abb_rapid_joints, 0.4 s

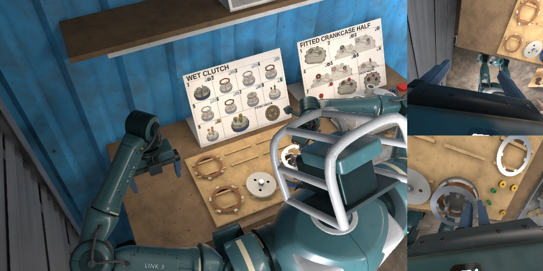R joints 98 52 -96 117 -92 92 -144, 416 -225 125, 7 -12 -99, 47 -87 14, 12. L joints 136 68 -98 111 -60 115 -131, 336 319 338, 0 -1 -100, 0 -100 1, 110. Torso joints 387. Base. Camera -271 389 1126, 65 -23 -73, -39 -92 -6
T_ROB_R: MoveAbsJ [98.3,52.3,-96.1,117.2,-92.0,92.4,-143.6], vmax, fine, tool0;
T_ROB_R: g_MoveTo 12.4;
T_ROB_L: MoveAbsJ [135.7,67.9,-97.6,110.6,-59.8,115.3,-131.4], vmax, fine, tool0;
T_ROB_L: g_MoveTo 110.0;
Set_torso [386.6];
Set_base [0.0,0.0,0.0];

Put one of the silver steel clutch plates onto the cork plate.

T_ROB_R: MoveAbsJ [97.6,52.4,-96.3,116.7,-92.0,92.0,-144.2], vmax, fine, tool0;
T_ROB_R: g_MoveTo 0.0;
Set_base [-0.1,0.0,0.0];
